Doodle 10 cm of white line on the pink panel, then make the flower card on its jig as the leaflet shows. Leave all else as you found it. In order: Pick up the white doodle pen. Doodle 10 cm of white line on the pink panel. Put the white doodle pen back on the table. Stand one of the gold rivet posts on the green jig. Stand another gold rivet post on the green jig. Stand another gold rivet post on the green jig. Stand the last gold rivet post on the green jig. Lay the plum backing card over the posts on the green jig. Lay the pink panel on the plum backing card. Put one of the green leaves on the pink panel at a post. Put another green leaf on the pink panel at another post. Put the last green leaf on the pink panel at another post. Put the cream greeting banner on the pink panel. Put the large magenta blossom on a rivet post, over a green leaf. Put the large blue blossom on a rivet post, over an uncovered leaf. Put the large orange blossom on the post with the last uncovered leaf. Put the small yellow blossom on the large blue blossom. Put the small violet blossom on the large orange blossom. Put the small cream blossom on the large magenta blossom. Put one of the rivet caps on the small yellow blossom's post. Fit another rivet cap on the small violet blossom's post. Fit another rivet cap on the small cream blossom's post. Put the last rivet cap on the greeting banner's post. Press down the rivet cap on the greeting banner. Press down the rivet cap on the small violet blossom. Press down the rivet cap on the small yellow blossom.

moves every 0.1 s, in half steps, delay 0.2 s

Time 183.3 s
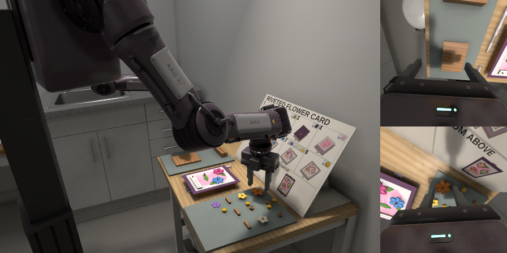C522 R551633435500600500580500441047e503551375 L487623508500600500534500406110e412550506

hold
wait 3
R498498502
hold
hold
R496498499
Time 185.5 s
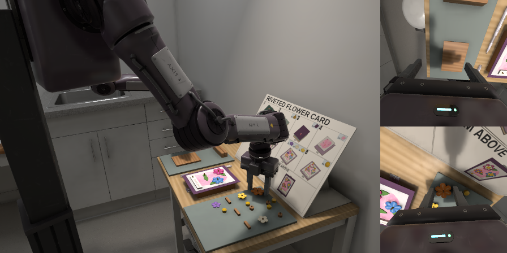C522 R551638436500600500580500441047e503551376 L487623508500600500534500406110e412550506

hold
hold
hold
hold
R494478501500498500495
R487458505500496500500
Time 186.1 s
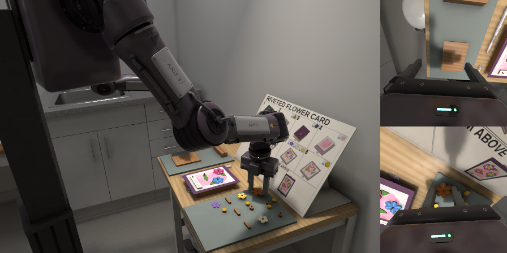C522 R551638436500600500580500441039e503551376 L487623508500600500534500406110e412550506

R459462519500488500500
R426474536500480500500
R408484544498474500500
R405490548498472500500
R402492549500472500500
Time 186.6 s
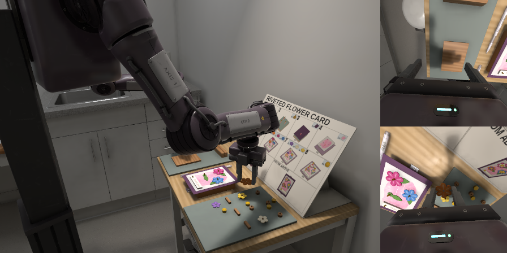C522 R540630442500600500587500450039e499553376 L487623508500600500534500406110e412550506

R404492550500472500500
R407494546500474500500
R414496542500476500500
R436506530500482502500
R463514518500488502500
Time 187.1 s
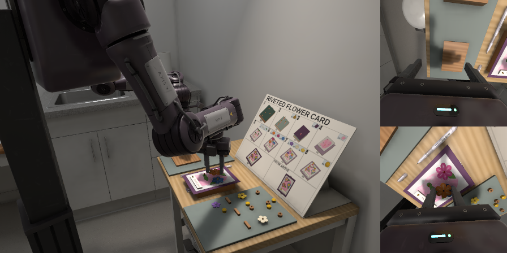C522 R514628456501600500597499475039e491557381 L487623509500600500534500406110e412550506

R484512507
hold
R498498498502500500500
hold
hold
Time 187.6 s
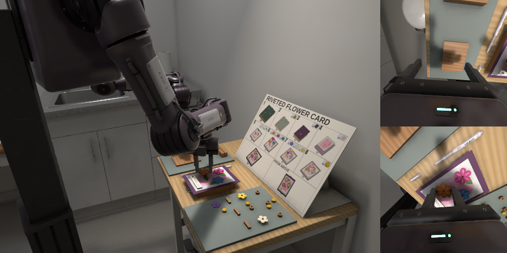C522 R507631460500600500598500482039e490558384 L487623509500600500534500406110e412550506

hold
R500500498
hold
hold
hold
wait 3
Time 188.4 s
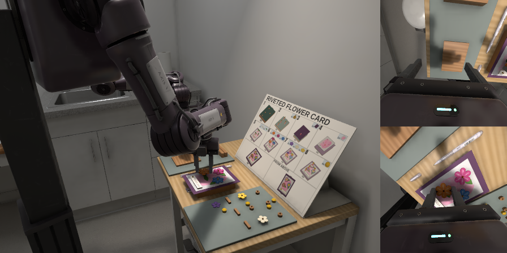C522 R507631460500600500598500482039e490558383 L487623509500600500534500406110e412550506

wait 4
R500506498
R500514500500498498500
R500516500
R500514498
hold
hold
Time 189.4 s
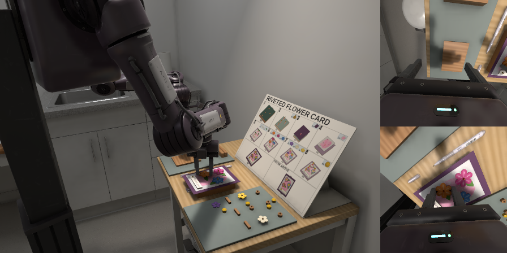C522 R507634460501600500599499483039e491557383 L487623509500600500534500406110e412550506

hold
R498500500500500500510
R498500500500500500508
hold
hold
hold
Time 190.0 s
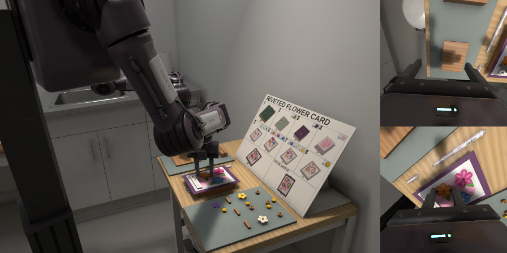C522 R507634460501600500599499483046e492557382 L487623509500600500534500406110e412550506

hold
hold
R498498498
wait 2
R500478498
R506460491500504500489
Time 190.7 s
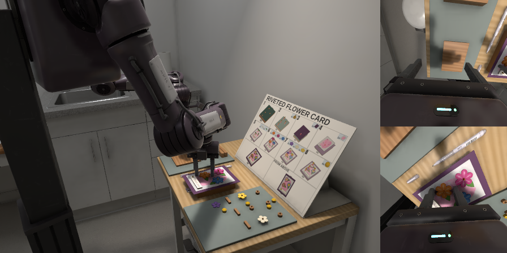C522 R507634460501600500599499483047e492557382 L487623509500600500534500406110e412550506

R525466471500518500500
R546484451500530500500
R559496440500536500500
R564502437500538500500
R563506439500538500500
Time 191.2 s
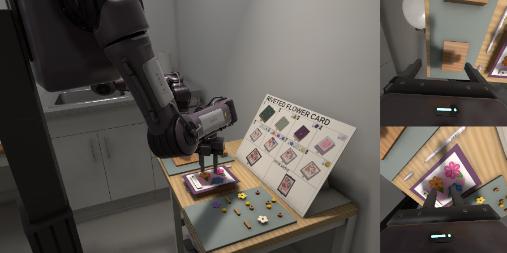C522 R513628454501600500596499471036e489558380 L487623509500600500534500406110e412550506

R563504441500536500500
R559504440500536500500
R554506445500534500500
R540514460500524500500
R522520476500514500500
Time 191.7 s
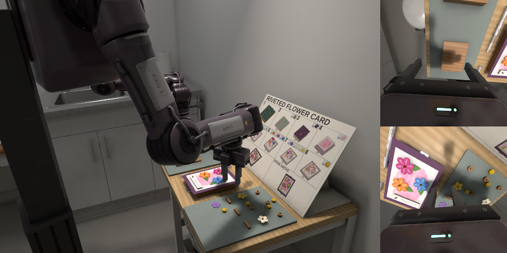C522 R531629437500600500579500439036e490557371 L487623509500600500534500406110e412550506

R509514488
R501502496500502498500
hold
hold
hold
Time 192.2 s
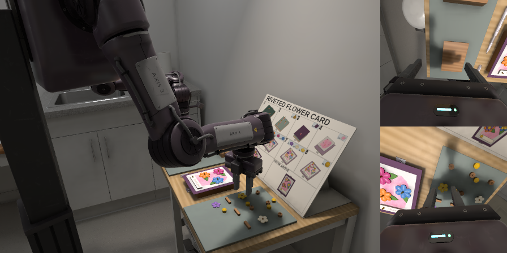C522 R537633430500600500570500429036e491556367 L487623508500600500534500406110e412550506

hold
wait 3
R498510502
R498522502
R498522500
R498516500
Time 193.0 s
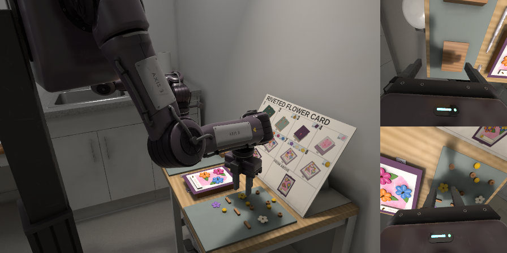C522 R537634431501600500570500429036e491556367 L487623508500600500534500406110e412550506

hold
hold
hold
R498500500500502500488
hold
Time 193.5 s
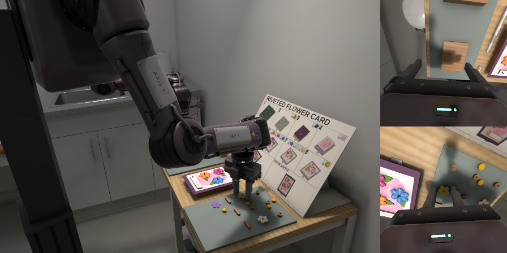C522 R537638431500600500570500429036e492556366 L487623508500600500534500406110e412550506

R498498500500500500500
hold
hold
hold
hold
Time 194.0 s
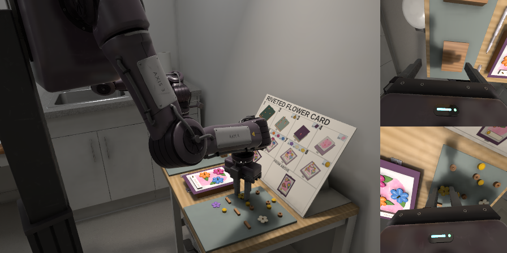C522 R537638431500600500570500429027e492556367 L487623508500600500534500406110e412550506

R498498500500500500495
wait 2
R496480501
R493462505500502500500
R477462521500514500500
R460470542500528500500
R449478552498534500500
R445486553498534500500
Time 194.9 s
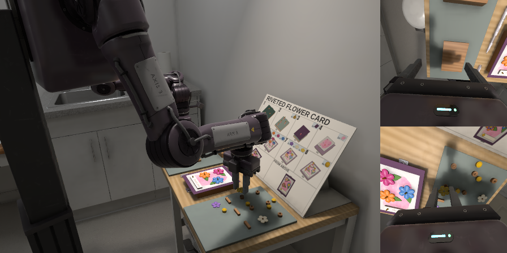C522 R535632433500600501567500425027e489557369 L487623508500600500534500406110e412550506

R447492551500534500500
R452496548500530500500
R465504535500522500500
R479514520502514500500
R492510506502506500500
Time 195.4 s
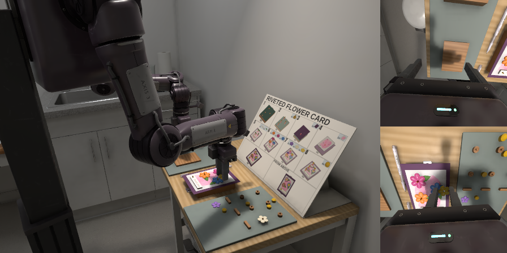C522 R521629448500600500540499408027e478561379 L487623509500600500534500406110e412550506

R498502500
hold
hold
hold
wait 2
R500506498
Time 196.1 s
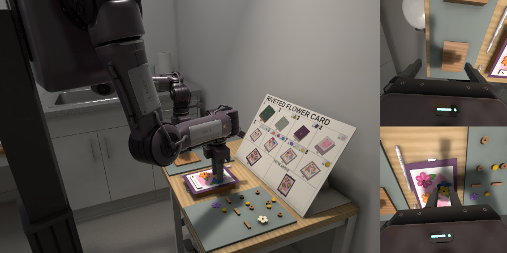C522 R518631451500600500534500406027e479561379 L487623509500600500534500406110e412550506

R501512496e520496494
R498510498e520496494
R498508500
R498506498500502500500
hold
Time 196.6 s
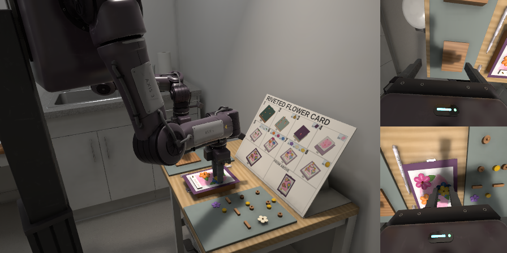C522 R519633450500600500534500406027e481560378 L487623509500600500534500406110e412550506

hold
R498498500
R498498500500500500510
R498498500500500500507
hold
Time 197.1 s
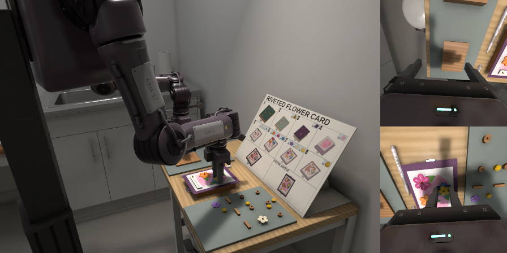C522 R519634450500600500533500406027e482560378 L487623509500600500534500406110e412550506

hold
hold
hold
hold
hold
hold
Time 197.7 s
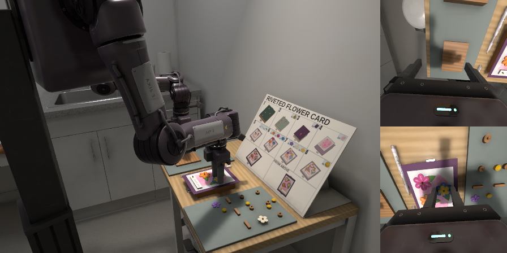C522 R519634450500600500533500406034e482560378 L487623509500600500534500406110e412550506

hold
R499476496500498500500
R497458485500494500503
R491472449500484500500
R486496411500472500500e466502443
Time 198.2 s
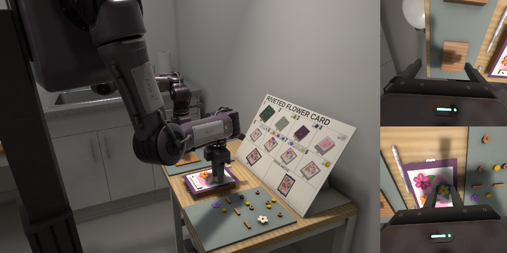C522 R519631450500600500534500406034e480561378 L487623509500600500534500406110e412550506

R485510394500466500500e478494417
R489516397500466500503e498484409
R493524424500476500500
R493528457500486500500
R496516483
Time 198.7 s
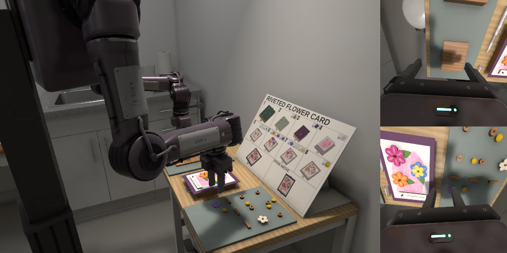C522 R515630428500600501556500417037e472559362 L487623508500600500534500406110e412550506

hold
hold
hold
hold
hold
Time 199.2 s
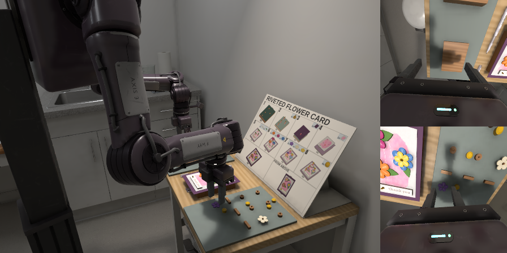C522 R515634423500600500561500421037e475557354 L487623509500600500534500406110e412550506

hold
R498500500
hold
R498506500
R500520500498498500500
R500528500
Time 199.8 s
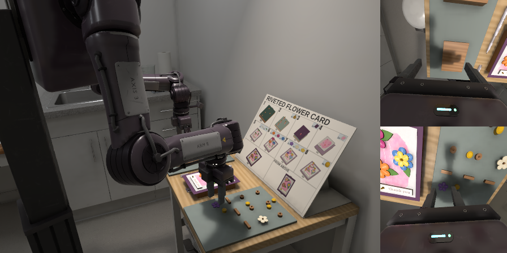C522 R515634423500600501561500421037e475557354 L487623509500600500534500406110e412550506

R500524500
R498516500
hold
R496502499500500500487
hold
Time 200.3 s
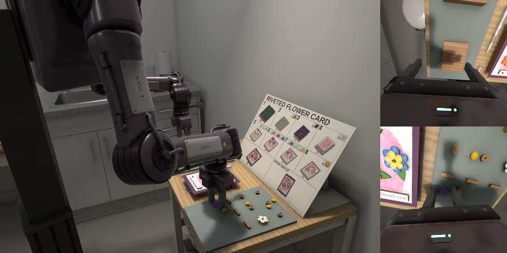C522 R515640423500600500562500421037e478556354 L487623508500600500534500406110e412550506

hold
hold
hold
R499502496500500500500
hold
R498502498500500500496
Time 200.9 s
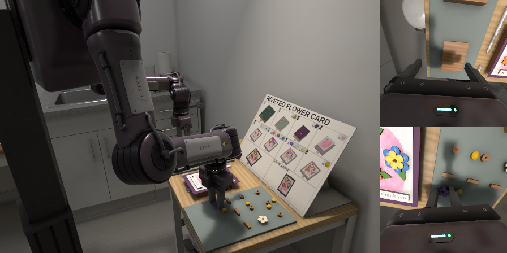C522 R515640423500600500562500421027e478556354 L487623508500600500534500406110e412550506

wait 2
R498480500
R496460507500498500500
R489460540500490500500
R481468576498480500500
R476476595498476500500
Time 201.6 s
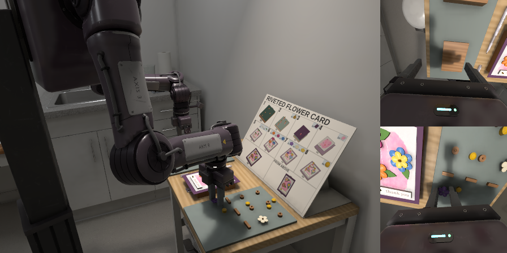C522 R515635424500600500562500422027e476557355 L487623508500600500534500406110e412550506

R476480603500476500500
R477484599500476500500
R477488591500478500500
R483500566502484500500
R490510537502490498500
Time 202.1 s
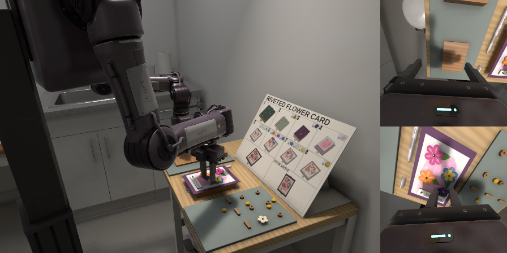C522 R509629449500600499578500437027e478561377 L487623509500600500534500406110e412550506

R495510513
hold
hold
hold
hold
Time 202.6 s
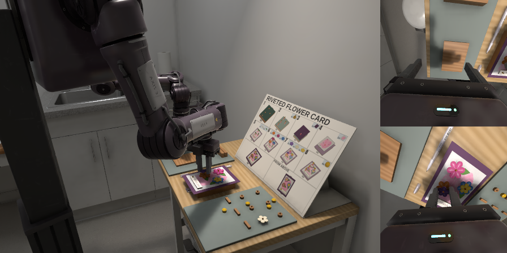C522 R507631459501600500583500444027e482560383 L487623509500600500534500406110e412550506

hold
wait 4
R500504500500502500500
R500510500
R500512498500502500500
R498512498
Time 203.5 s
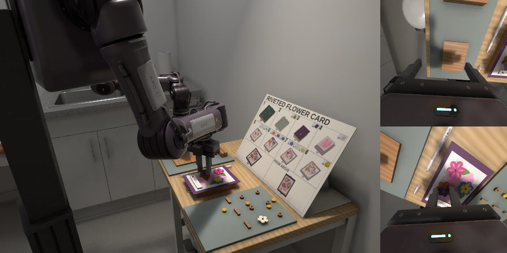C522 R507631460500600500582500443027e483560383 L487623509500600500534500406110e412550506

R498506498
hold
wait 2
R498500498500500500510
R498500498500500500508
hold
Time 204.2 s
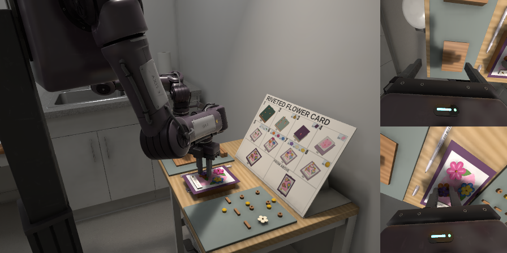C522 R507634460500600500582500442027e484559382 L487623509500600500534500406110e412550506

hold
hold
hold
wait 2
R498478498
R504462493500502500500
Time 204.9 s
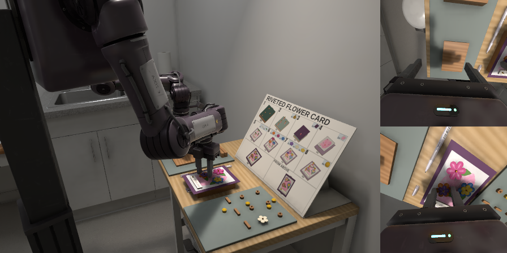C522 R507634459500600500582500442035e484559382 L487623509500600500534500406110e412550506

R522468466500510500500
R543482438500520500500
R553494422500524500500e467506472
R559500415500526500500e469504472
R559504415500526500500
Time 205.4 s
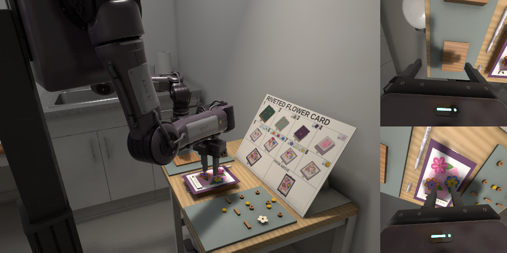C522 R514627450500600500575500434035e478561380 L487623509500600500534500406110e412550506

R558504417500524500500
R558504417498526500500
R558504417498526500500
R558504417500526500500
R558504417500526498500
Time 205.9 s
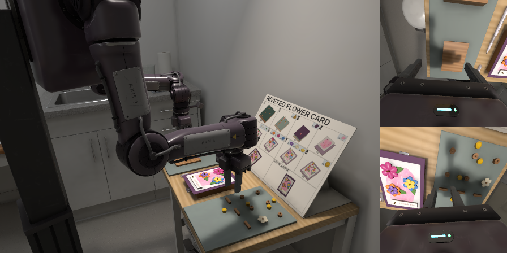C522 R530629426499600500556500417035e473561372 L487623509500600500534500406110e412550506

R555504420500524498500
R550506425498522500500
R534512448498516500500
R519518471500510500500
R507512487
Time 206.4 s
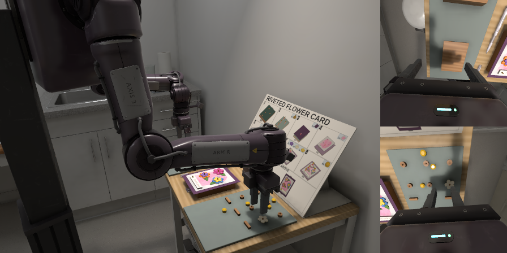C522 R545631405500600500536500407035e476560367 L487623508500600500534500406110e412550506

hold
hold
hold
hold
hold
R498498502
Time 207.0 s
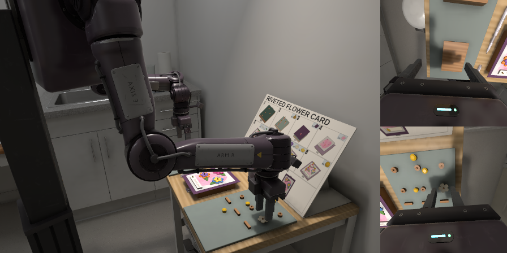C522 R547633402499600500534500406035e478559364 L487623508500600500534500406110e412550506

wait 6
R494510499500500498500
R494520499
R494520499
R498514500
R498508500
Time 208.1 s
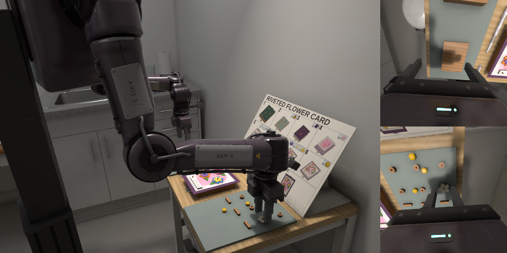C522 R547635402500600500534500406035e478559362 L487623508500600500534500406110e412550506

hold
hold
R498498500500500500489
hold
hold
hold
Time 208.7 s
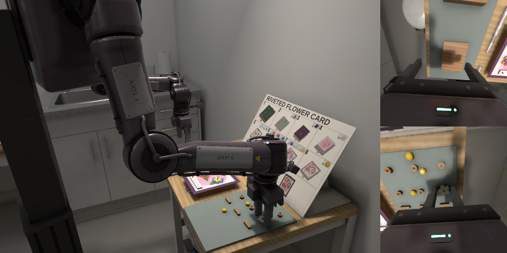C522 R547638402500600500534500406035e478558361 L487623508500600500534500406110e412550506

hold
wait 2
R498498500500500498495
hold
hold
R496478501
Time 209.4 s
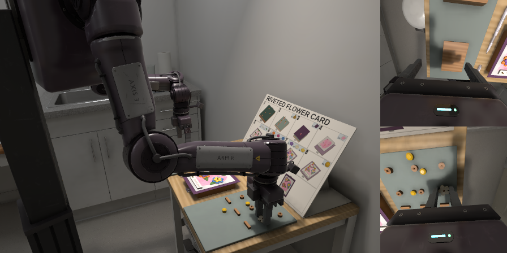C522 R547638402500600500534500406027e478558361 L487623508500600500534500406110e412550506

R494462509
R482464535
R469474565
R462484584e497508540
R459490591e502504535
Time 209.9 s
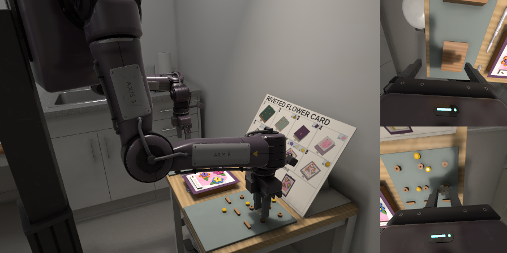C522 R545632406501600501534500406027e476560365 L487623508500600500534500406110e412550506

R459494591
R457494591
R457494589
R459494591500500500500
R459496591
